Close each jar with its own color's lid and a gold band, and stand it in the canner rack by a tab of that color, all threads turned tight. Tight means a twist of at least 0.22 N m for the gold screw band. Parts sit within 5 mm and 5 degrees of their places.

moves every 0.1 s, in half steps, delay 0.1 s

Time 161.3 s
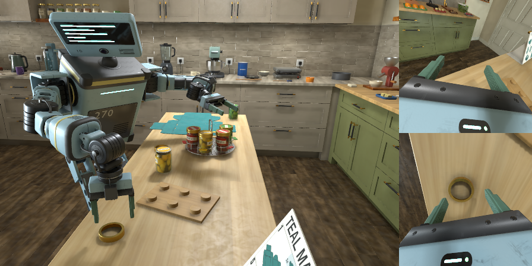C518 R442622426501600500597499526087e378559468 L536573551572526435433500426094e513561662

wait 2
R492516500
R484532499
R484546499e488514497
R490550499
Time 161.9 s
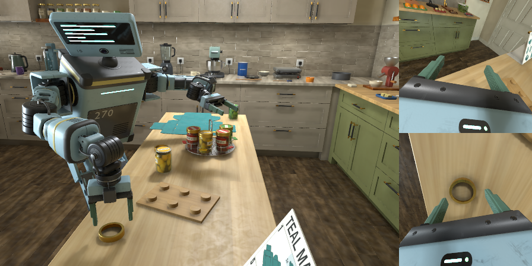C518 R440625426501600500596499527087e376560468 L536573551572526435433500426094e513561662

R498540499
R500526500500500500471
R500510500
hold
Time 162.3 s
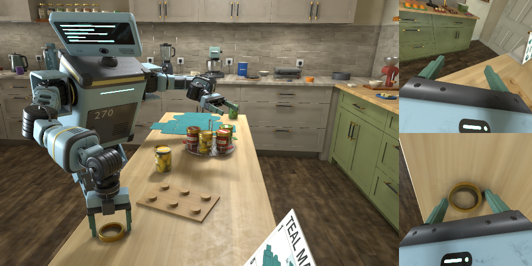C518 R439634425501600500596499526084e376564468 L536573551572526435433500426094e513561662

R500500500
hold
hold
hold
R500472500
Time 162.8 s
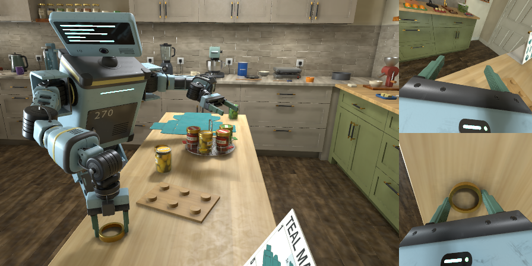C518 R439634425501600500596499526071e376564468 L536573551572526435433500426094e513561662

R500442500
R501412498
R500398500e493446496
R501396498
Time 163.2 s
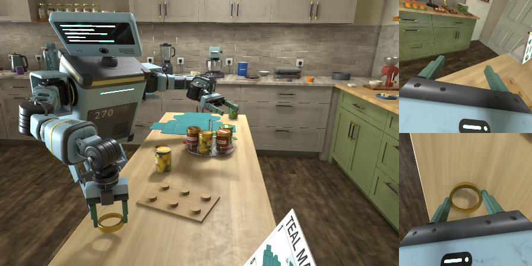C518 R439626426501600500596499526071e374559467 L536573551572526435433500426094e513561662

R500412500
R500438500
R500462500
R500482500
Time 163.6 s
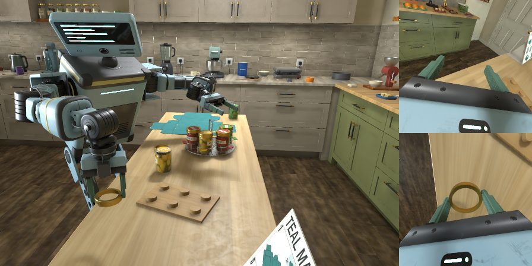C518 R439605426501600500596499526071e373549467 L536573551572526435433500426094e513561662

hold
hold
hold
B500502502
B500504507
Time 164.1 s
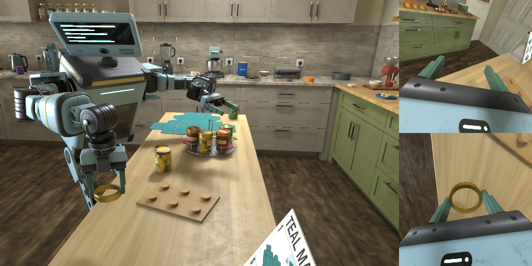C518 R439601426501600500596499526071e374548467 L536573551572526435433500426094e513561662

R502500501 B500507512
B499510517
B499513521
B499515525
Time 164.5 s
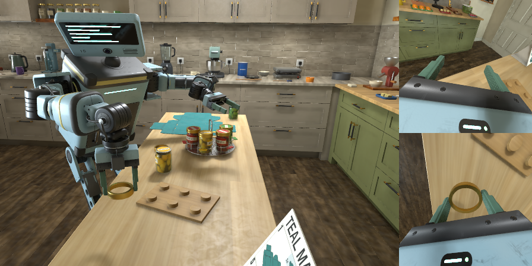C518 R449602431501600500595499531071e380549469 L540573560574526438436500423094e513561669

B499518529
B499520534
B499523538
B498525542
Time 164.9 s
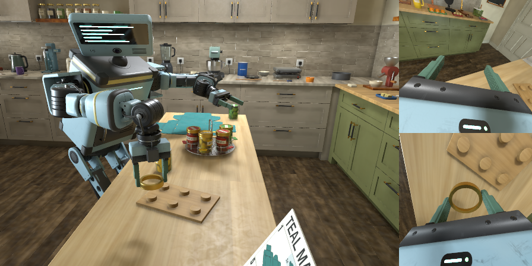C518 R470602445501600500592499539071e397549476 L549573582580526446444500417094e511561686

B498527546
B498529549
B498531552
B497533554
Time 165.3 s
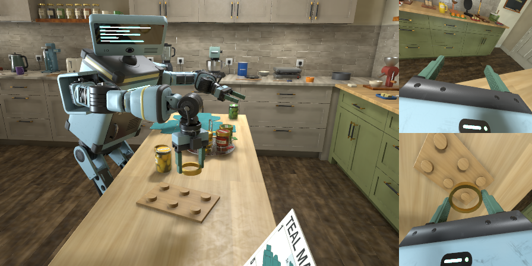C518 R499602469501600500585499552071e422549489 L557573617587526458456500410094e505561713

B497534557
B497535559
B497536561
B497537562
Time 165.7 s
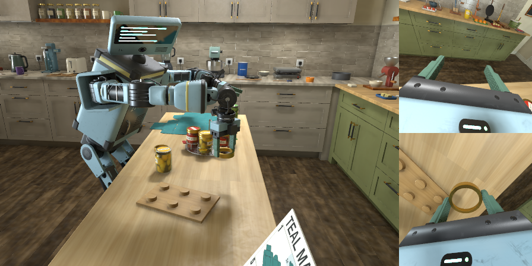C518 R530602505501600500575499567071e450549511 L561573661593526474473500404094e493561746

B496538564
B496539565
B497539565
B497539565
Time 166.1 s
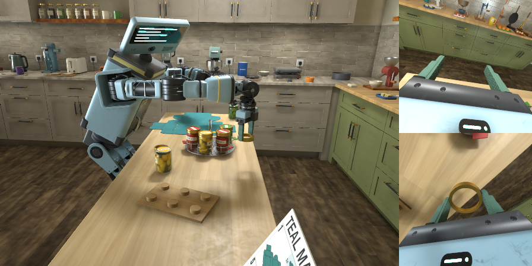C518 R556602551501600501560499580071e476549540 L556573710596526493492500400094e473561779

B496539565
B496539565
B497538564
B497537562
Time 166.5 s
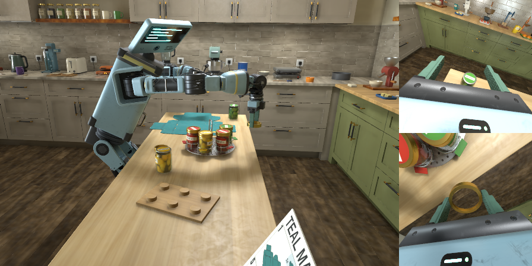C518 R573601602500600501543499590071e497549575 L541573757596526512513500401094e445561809

B497536560
B497535559
B497534557
B497532553
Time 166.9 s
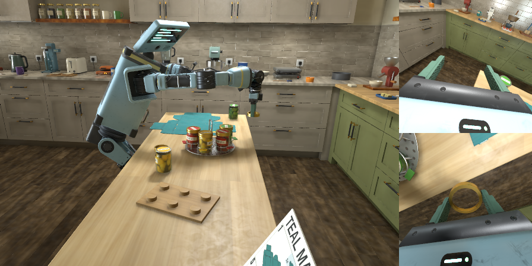C518 R579602650500600501525499597071e509549611 L519573797592526530531500405094e415561831

B498530550
B498528548
B498526544
B498524540
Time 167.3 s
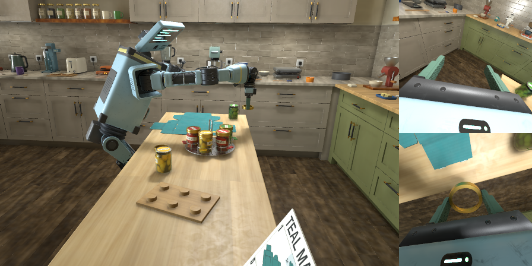C518 R577602691500600501510499599071e515549642 L496573827586526543545500411094e387561845

B499522537
B499520533
B499517528
B499514524
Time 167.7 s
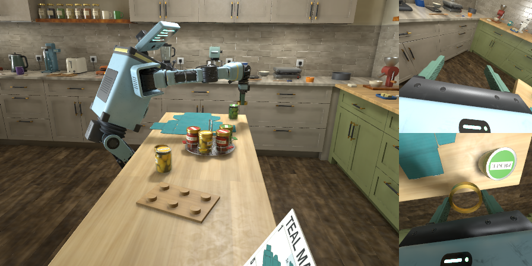C518 R572602720500600501499499600071e515549665 L476573846581526552554500416094e365561852

B499511520
B500509515
B500506510
hold
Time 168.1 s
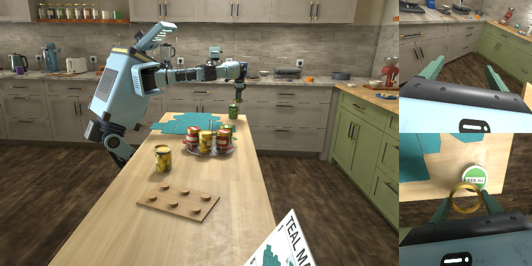C518 R568601734500600501494499600071e514549678 L465573855578526557559500419094e353561855

hold
hold
hold
hold
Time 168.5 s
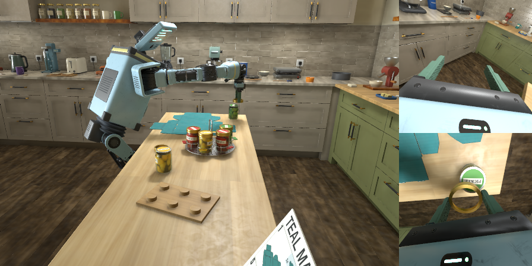C518 R568602734500600501494499600071e514549679 L465573855578526557559500419094e352561855

hold
hold
hold
R492488500500488500500
R483480501500474500500
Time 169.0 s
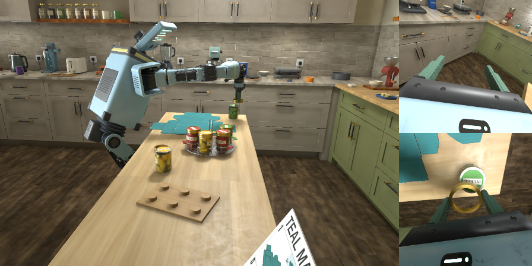C518 R568602735500600501494499600071e514549679 L465573855578526557559500419094e352561855

R481496501500458500500
R483520501500448500500
R491528502500458500500
R498522501500474500500
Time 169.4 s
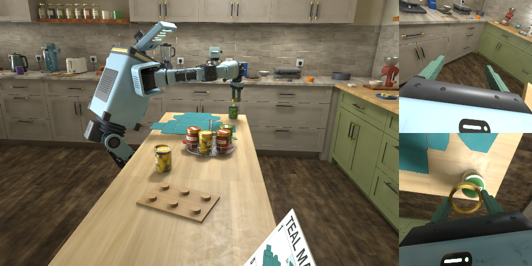C518 R565601735500600501465499594071e515549676 L465573855578526557559500419094e351561855

R500512500500488500500
hold
hold
hold
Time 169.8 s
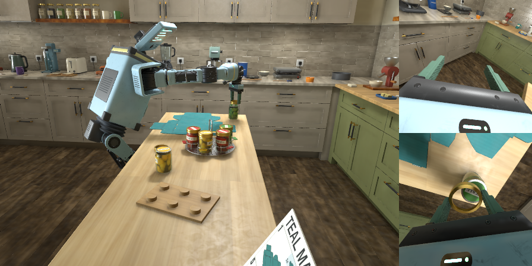C518 R564604735500600501454499589071e515550675 L465573855578526557559500419094e351561855

hold
R494494515
R488490528
R488496526
R493506517
